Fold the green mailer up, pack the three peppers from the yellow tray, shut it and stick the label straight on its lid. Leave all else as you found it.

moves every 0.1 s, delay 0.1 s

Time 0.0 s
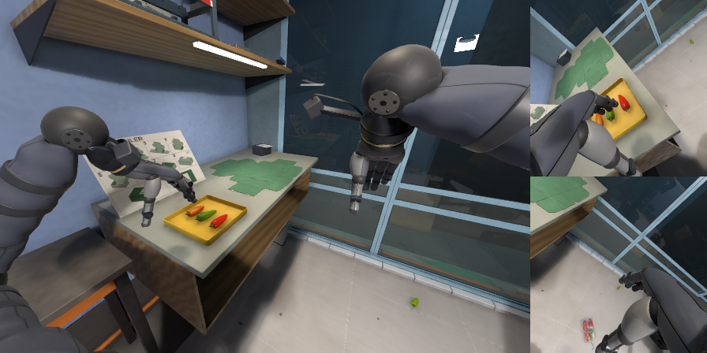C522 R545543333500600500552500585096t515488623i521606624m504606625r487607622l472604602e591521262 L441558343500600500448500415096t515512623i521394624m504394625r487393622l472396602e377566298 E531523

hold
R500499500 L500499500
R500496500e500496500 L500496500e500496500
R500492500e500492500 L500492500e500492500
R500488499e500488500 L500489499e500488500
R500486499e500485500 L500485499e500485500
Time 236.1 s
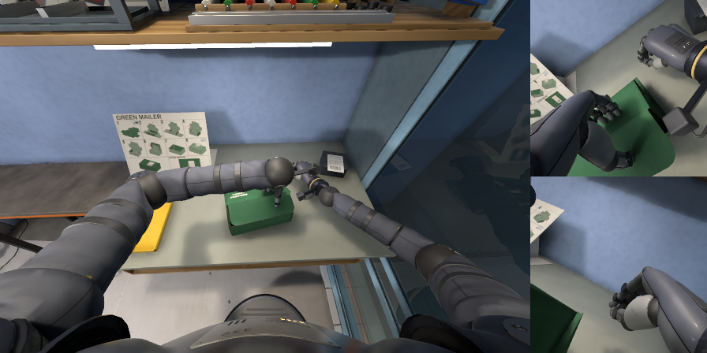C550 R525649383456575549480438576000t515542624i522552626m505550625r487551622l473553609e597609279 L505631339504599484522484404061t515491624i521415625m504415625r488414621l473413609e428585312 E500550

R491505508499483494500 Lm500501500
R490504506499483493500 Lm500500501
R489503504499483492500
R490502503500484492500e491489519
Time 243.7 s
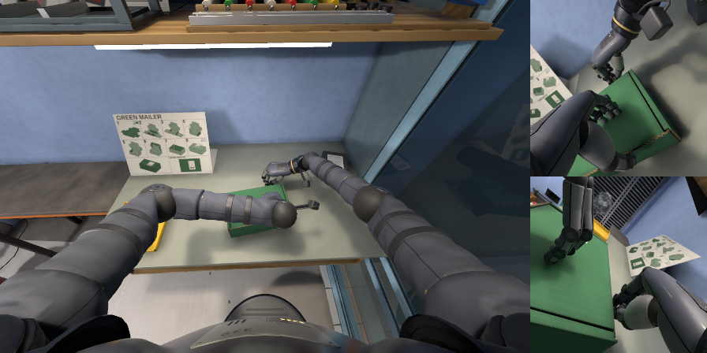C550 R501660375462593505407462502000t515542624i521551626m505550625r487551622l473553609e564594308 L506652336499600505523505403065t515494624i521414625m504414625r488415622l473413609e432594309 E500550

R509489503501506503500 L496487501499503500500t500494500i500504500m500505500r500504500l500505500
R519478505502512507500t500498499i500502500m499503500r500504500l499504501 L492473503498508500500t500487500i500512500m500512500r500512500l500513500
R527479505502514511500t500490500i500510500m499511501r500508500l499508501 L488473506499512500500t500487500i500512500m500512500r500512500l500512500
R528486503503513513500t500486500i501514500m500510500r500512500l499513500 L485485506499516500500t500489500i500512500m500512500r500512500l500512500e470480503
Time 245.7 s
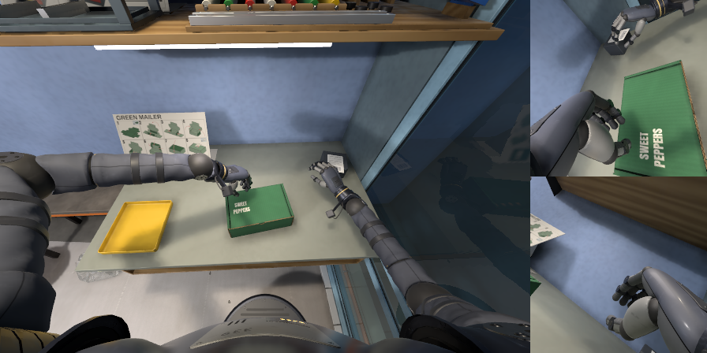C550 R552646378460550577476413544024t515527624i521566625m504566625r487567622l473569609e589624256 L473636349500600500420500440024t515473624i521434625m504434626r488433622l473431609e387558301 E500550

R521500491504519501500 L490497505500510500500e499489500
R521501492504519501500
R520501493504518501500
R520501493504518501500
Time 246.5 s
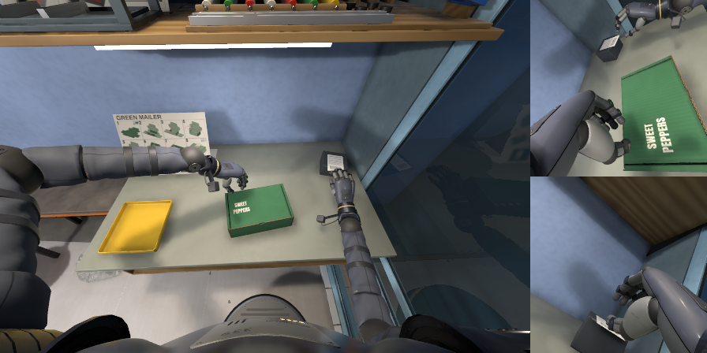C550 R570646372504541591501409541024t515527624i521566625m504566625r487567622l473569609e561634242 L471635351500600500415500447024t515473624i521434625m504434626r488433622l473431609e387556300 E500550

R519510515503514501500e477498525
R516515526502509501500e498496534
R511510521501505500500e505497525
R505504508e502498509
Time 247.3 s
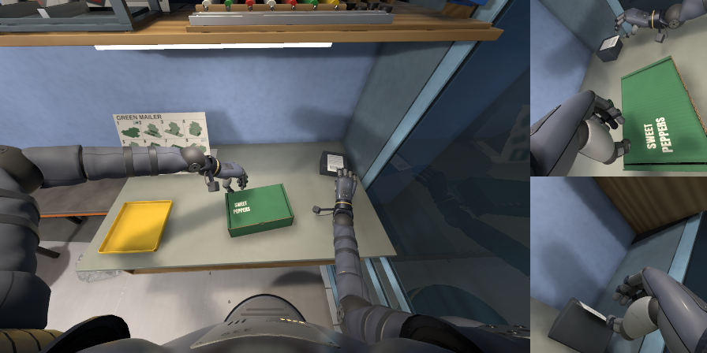C550 R579651380520537591508407536024t515527624i521566625m504566625r487567622l473569609e552633254 L471635351500600500415500447024t515473624i521434625m504434626r488433622l473431609e387556301 E500550

R500501501
R500501500
R500500500 L500500500
hold
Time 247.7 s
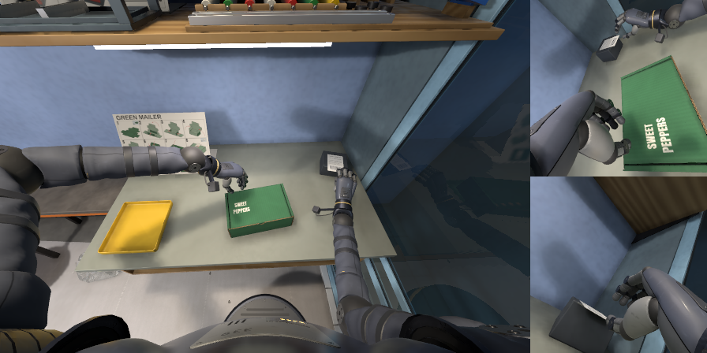C550 R579651380520537591508407536024t515527624i521566625m504566625r487567622l473569609e552633254 L471635351500600500415500447024t515473624i521434625m504434626r488433622l473431609e387556301 E500550

hold
hold
R503511514e509496518
R505520528e514490538
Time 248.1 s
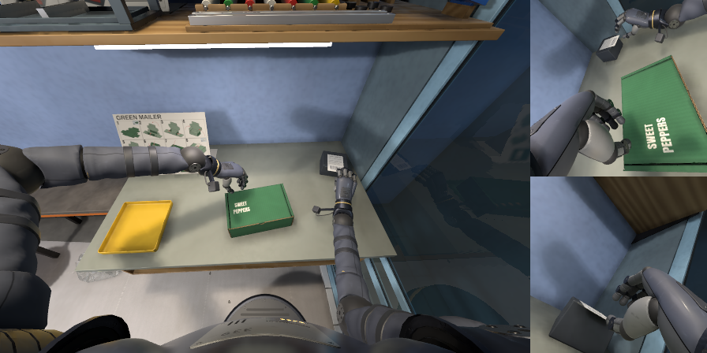C550 R580653382520537591509407536024t515527624i521566625m504566625r487567622l473569609e553632257 L471635351500600500415500447024t515473624i521434625m504434626r488433622l473431609e387556301 E500550

R506517531e512487541
R505509525e508488532
R504502517e506491522
R503499510e504494514
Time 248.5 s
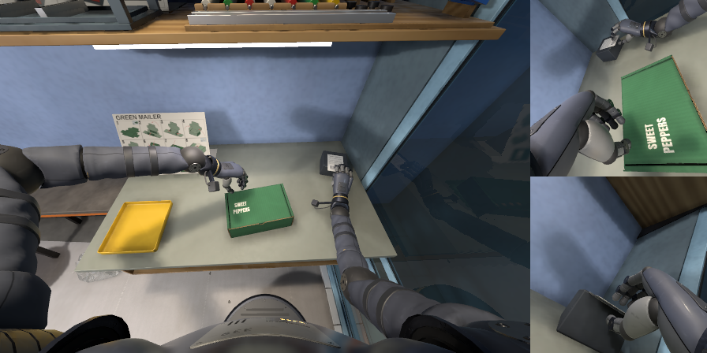C550 R582657392520537591508407536024t515527624i521566625m504566625r487567622l473569609e557627271 L471635351500600500415500447024t515473624i521434625m504434626r488433622l473431609e387556300 E500550

R501499504e502497506
hold
hold
hold
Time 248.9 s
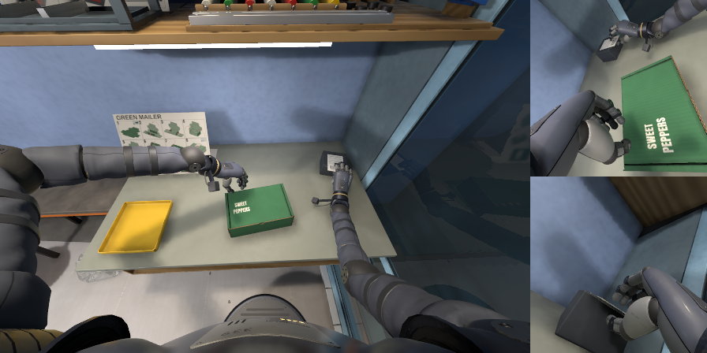C550 R582657394520537591508407536024t515527624i521566625m504566625r487567622l473569609e558627273 L471635351500600500415500447024t515473624i521434625m504434626r488433622l473431609e387556300 E500550

hold
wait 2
R500500499
hold
hold
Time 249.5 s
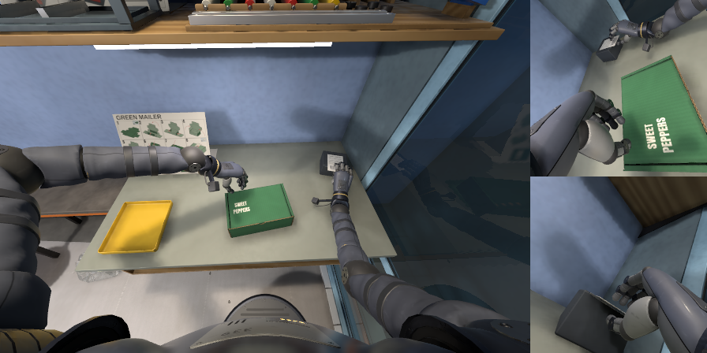C550 R582657394520537591508407536024t515527624i521566625m504566625r487567622l473569609e558627273 L471635351500600500415500447024t515473624i521434625m504434626r488433622l473431609e387556300 E500550

hold
Rt500505500i500497500m500495500r500495500l500495500
hold
Rt500505500i500497500m500495500r500495500l500495500
Rt500504500i500497500m500495500r500494500l500495500
Rt500504500i500497500m500495500r500495500l500496500
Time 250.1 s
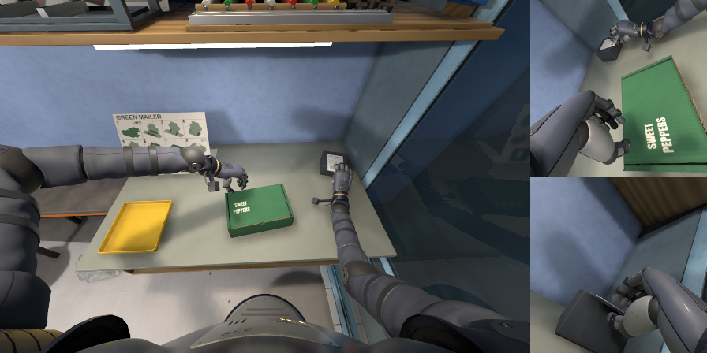C550 R582657394520537591508407536014t515532624i521563625m504561625r487561622l473563609e558627272 L471635351500600500415500447024t515473624i521434625m504434626r488433622l473431609e387556301 E500550

Rt500504500i500497500m500495500r500494500l500495500
Rt500505500i500496500m500495500r500494500l500495500
Rt499505500m500495500r500494500l500495500
Rt499505500i500496501m500500499l500495500
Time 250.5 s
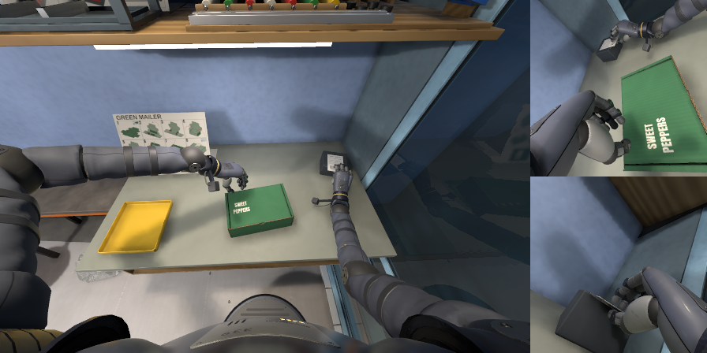C550 R582657394520537591508407536006t516537625i521559625m504556626r487555622l473558609e558627273 L471635351500600500415500447024t515473624i521434625m504434626r488433622l473431609e387556301 E500550

Rt500505500i500496500m500501499r500499499
R500499500t500500499i500495500
R500495499t500504499i500498499m500498500r501497499l500498500
R500489498t501512496i500494498m500496499r501497499l500499500
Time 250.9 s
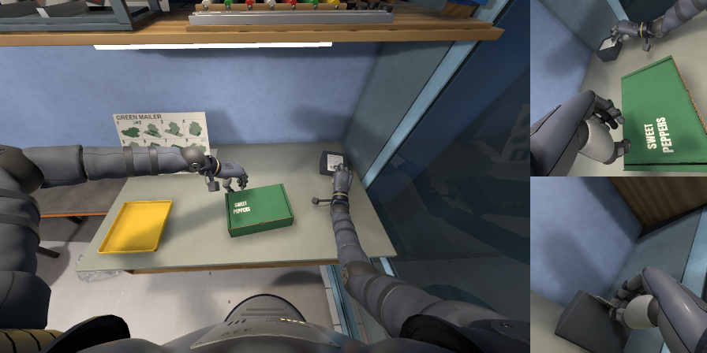C550 R582657394520537591508407536001t515540625i521555626m504556625r487553622l473553609e558627272 L471635351500600500415500447024t515473624i521434625m504434626r488433622l473431609e387556300 E500550

R499483498t502520492i500492496m501495498
R499475496t502522491i499490496m501495498r500496498
R498467494m501494497r500498499
R497460492t502518492i499489496
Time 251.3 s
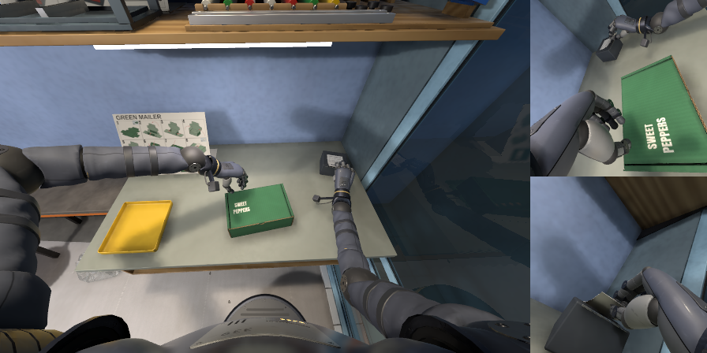C550 R582648392520538590508407537000t515544624i521555625m504555625r488550621l473552609e556630265 L471635351500600500415500447024t515473624i521434625m504434626r488433622l473431609e387556300 E500550

R494457489i500488495m500493497
R485464484500498500500
R472478479500496500500
R463490477501495500500e493506471
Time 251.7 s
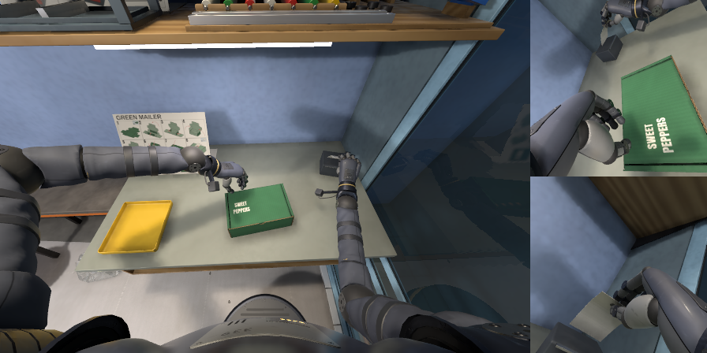C550 R577633387519538591508408537000t516544624i522554625m504554625r488549620l473552609e552633255 L471635351500600500415500447024t515473624i521434625m504434626r488433622l473431609e387556300 E500550

R459496477501494500500e497504472
R459499477501494500500e498503473
R459501477500494500500e498502475
R459501478500494500500e499502476
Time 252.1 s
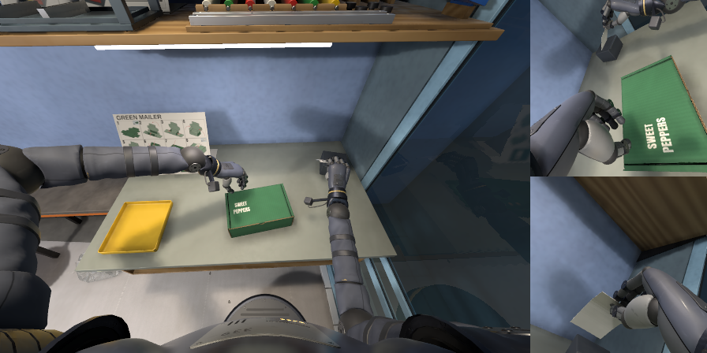C550 R559631377511537592505407537000t516544624i522554625m504554625r488549620l473552609e550634243 L471635351500600500415500447024t515473624i521434625m504434626r488433622l473431609e387556301 E500550

R458500478500493500500e501501478
R468500483500494500500e501500484
R485500492e502500493
hold
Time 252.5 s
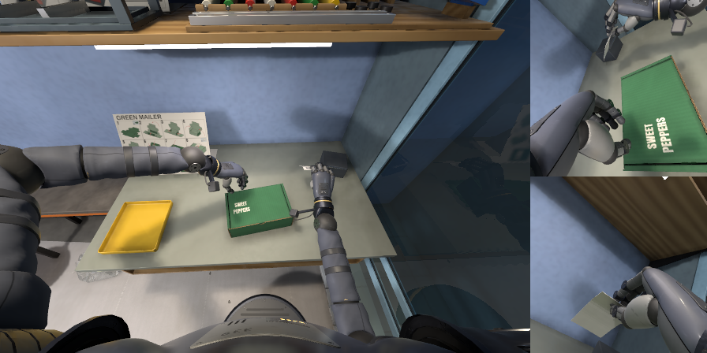C550 R545631369504538592502407538000t516544624i522554625m504554625r488549620l473552609e550635237 L471635351500600500415500447024t515473624i521434625m504434626r488433622l473431609e387556301 E500550

hold
hold
hold
R482499489500497500500e500500491
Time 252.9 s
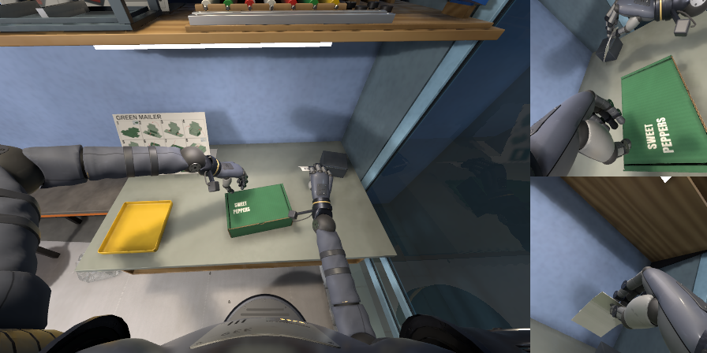C550 R544631369503538593501407538000t516544624i522554625m504554625r488549620l473552609e551635236 L471635351500600500415500447024t515473624i521434625m504434626r488433622l473431609e387556300 E500550

R463500479500495500500e500499483
R456501475500494500500e499499482
R456500476501493500500m500493496e499499484
R456500476501493500500e500499486
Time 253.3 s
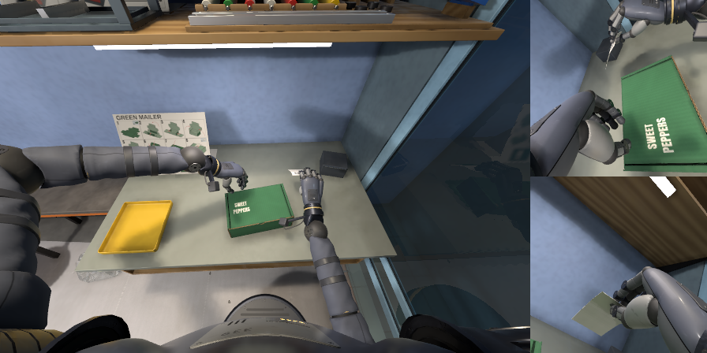C550 R529631361497538593499407538000t516544624i522554625m504554625r488549620l473552609e550634229 L471635351500600500415500447024t515473624i521434625m504434626r488433622l473431609e387556301 E500550

R456501476500493500500e499498487
R457500477500493500500e499498489
R456500476500493500500e498498491
R456500476500493500500e500499493
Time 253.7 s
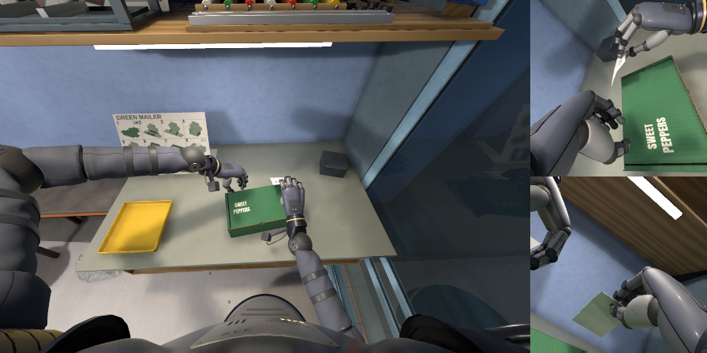C550 R509631351488537592495407537000t515544624i522554625m504554625r488549620l473552609e549633224 L471635351500600500415500447024t515473624i521434625m504434626r488433622l473431609e387556301 E500550

R459501478500494500500e501500496
R475500487500496500500e502500499
R492500495e502500500
R500500500e502500501
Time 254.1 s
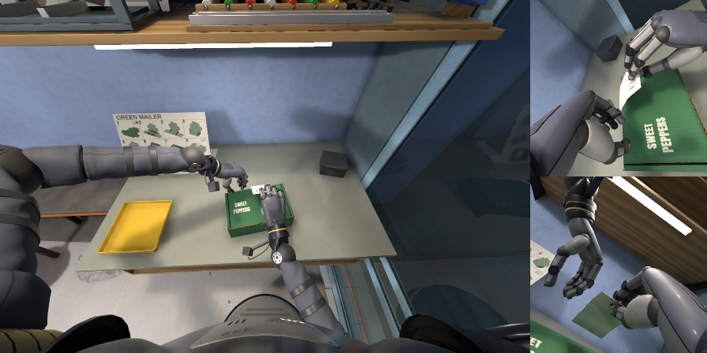C550 R495631343481537591492407537000t515544624i522554625m504554625r488549620l473552609e549633223 L471635351500600500415500447024t515473624i521434625m504434626r488433622l473431609e387556301 E500550

hold
R501501500
R501506497
R502512495
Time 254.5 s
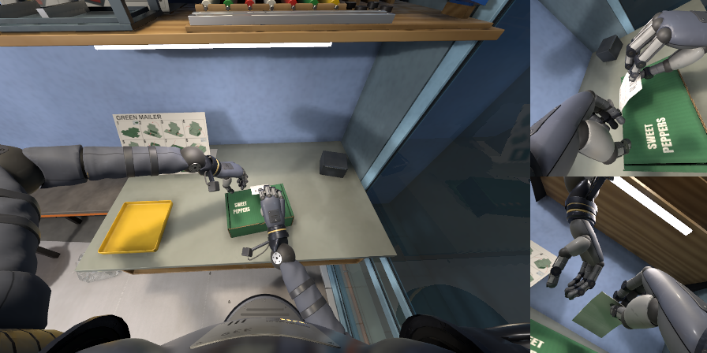C550 R496632343481537591492407536000t515544624i522554625m504554625r488549620l473552609e550633223 L471635351500600500415500447024t515473624i521434625m504434626r488433622l473431609e387556301 E500550

R503515494
R503515494 L502500501
R502514493 L512502504
R501514492t501517493m501492496 L524505508
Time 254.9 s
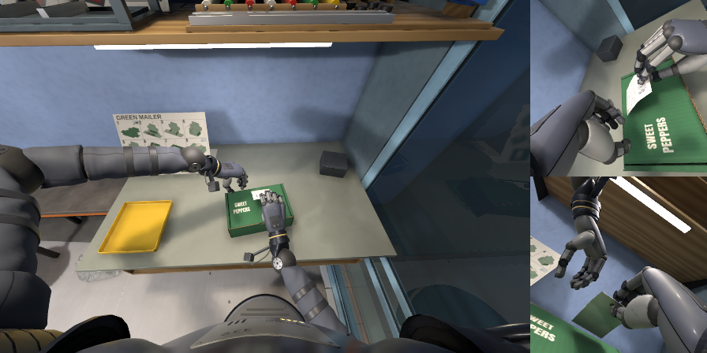C550 R497638340481537591492407536000t515544624i522554625m504554625r488549620l473552609e554633223 L471635351500600500415500447024t515473624i521434625m504434626r488433622l473431609e389556302 E500550

R502514491 L534511511
R503515491 L538517512
R502514493 L538520508e534512519
R501511494 L533520504
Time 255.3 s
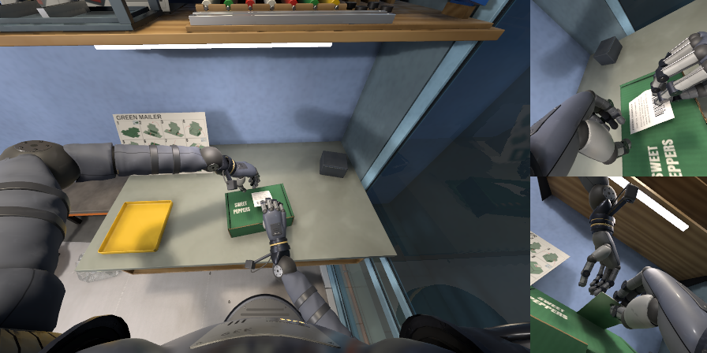C550 R497644336481537591492407536000t515544624i522554625m504554625r488549620l473552609e556633222 L486641355500600500415500447024t515473624i521434625m504434626r488433622l473431609e402561310 E500550

R500507496 L520520500
R500504497 L507520497
L500518497
L500515497500501500500
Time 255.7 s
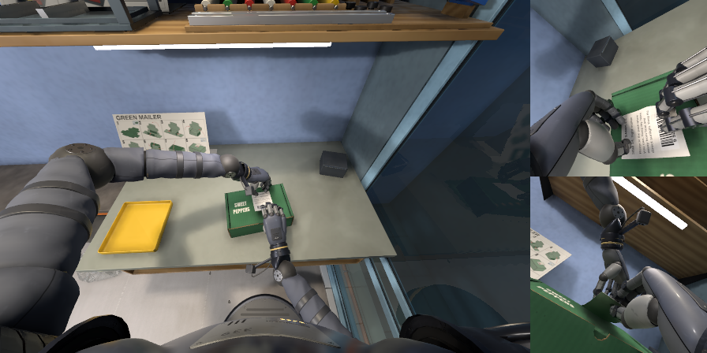C550 R497647335481537591492407536000t515544624i522554625m504554625r488549620l473552609e557633222 L493650355500600500415500447024t515473624i521434625m504434626r488433622l473431609e408567312 E500550

L501509498
L500509498t500499500m500499500
hold
Lt500498500
